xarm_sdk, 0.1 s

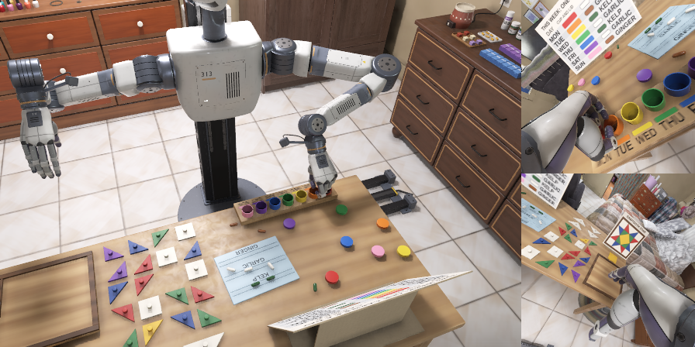R 354 -494 278, 0 0 -100, 100 0 0, 96, tips 15 -12 123, 21 106 124, 4 106 125, -13 107 122, -28 104 102. L 449 232 36, 1 0 -100, -100 -8 -1, 5, tips 17 -32 105, 18 -61 107, 7 -44 67, -10 -41 60, -22 -41 54. Base. Camera 1266 -197 1025, -68 20 -71, 27 96 1
right.set_servo_cartesian([353.9, -493.5, 277.7, 180.0, 0.0, 90.0])
right.set_gripper_position(850)
right.move_thumb(14.9, -12.0, 123.1)
right.move_index(21.1, 105.6, 124.2)
right.move_middle(3.9, 106.3, 125.3)
right.move_ring(-12.6, 106.7, 121.6)
right.move_little(-28.2, 104.4, 102.2)
left.set_servo_cartesian([448.6, 231.9, 36.5, -179.5, -0.1, -85.4])
left.set_gripper_position(46)
left.move_thumb(17.3, -32.0, 105.1)
left.move_index(18.2, -60.7, 106.6)
left.move_middle(6.8, -43.7, 66.9)
left.move_ring(-9.9, -41.0, 60.0)
left.move_little(-21.5, -40.7, 54.1)
base.move(0.0, 0.0, 0.0)

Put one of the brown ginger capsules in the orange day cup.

right.set_servo_cartesian([354.3, -493.3, 277.7, 180.0, 0.0, 90.0])
left.set_servo_cartesian([461.3, 220.2, 47.2, -179.7, 0.0, -85.4])
left.set_gripper_position(61)
left.move_thumb(17.3, -31.5, 105.3)
left.move_index(17.3, -62.7, 108.2)
left.move_middle(6.8, -43.7, 67.3)
left.move_ring(-10.1, -41.2, 60.3)
left.move_little(-20.9, -40.3, 54.4)
base.move(0.0, -0.2, 0.0)
